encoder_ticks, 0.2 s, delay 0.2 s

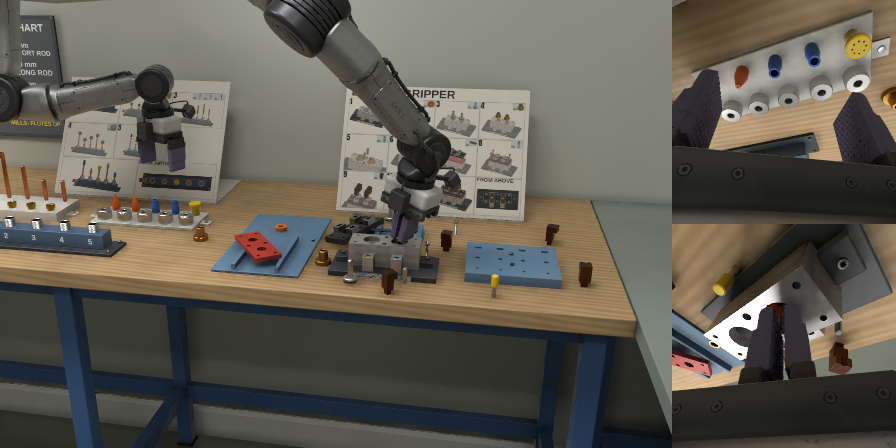R joints 7 68 -49 66 98 -49 -20, 294 -606 77, -2 21 -98, -2 -98 -21, 6. L joints -12 3 -49 111 -7 -101 47, 200 -11 125, 0 0 -100, 0 -100 0, 94. Torso joints 602. Base. Camera -745 -1335 573, 71 61 -36, 65 -76 0
2125,2820,1495,2795,3168,1494,1819,6,1908,2080,1496,3310,1963,904,2581,94,602,0,0,2048

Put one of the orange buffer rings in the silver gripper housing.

2130,2875,1438,2941,2932,1563,2094,0,1908,2080,1496,3310,1963,904,2581,94,602,0,0,2048
